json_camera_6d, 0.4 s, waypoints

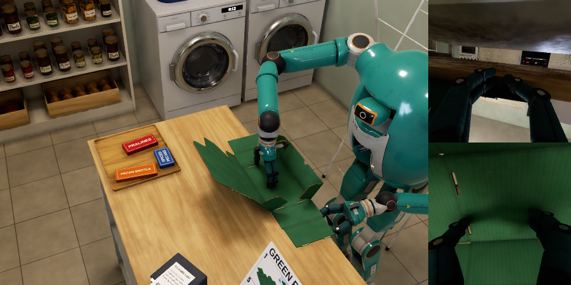R 183 111 1673, 0 76 65, 36 61 -71, 106, tips 0 -62 146, 12 62 147, -12 61 147. L 365 275 1555, -95 31 1, 21 68 -71, 13, tips 0 16 146, 12 -14 147, -12 -14 147. Base. Camera 2044, 0 -76 -65
{"right": {"position": [0.183, 0.111, 1.673], "rotation": [0.932, -0.232, 0.278, 0.362, 0.605, -0.709], "gripper": 0.106, "thumb": [0.000, -0.062, 0.146], "index": [0.012, 0.062, 0.147], "middle": [-0.012, 0.061, 0.147]}, "left": {"position": [0.365, 0.275, 1.555], "rotation": [0.227, 0.668, 0.708, 0.209, 0.677, -0.706], "gripper": 0.013, "thumb": [0.000, 0.016, 0.146], "index": [0.012, -0.014, 0.147], "middle": [-0.012, -0.014, 0.147]}, "base": [0.000, 0.000, 0.000]}

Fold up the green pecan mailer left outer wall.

{"right": {"position": [0.183, 0.117, 1.681], "rotation": [0.933, -0.234, 0.273, 0.360, 0.611, -0.705], "gripper": 0.106, "thumb": [0.000, -0.062, 0.145], "index": [0.012, 0.061, 0.147], "middle": [-0.012, 0.061, 0.147]}, "left": {"position": [0.360, 0.256, 1.533], "rotation": [0.310, 0.621, 0.720, 0.104, 0.731, -0.675], "gripper": 0.013, "thumb": [0.000, 0.016, 0.146], "index": [0.012, -0.014, 0.147], "middle": [-0.012, -0.014, 0.147]}, "base": [0.000, 0.000, 0.000]}
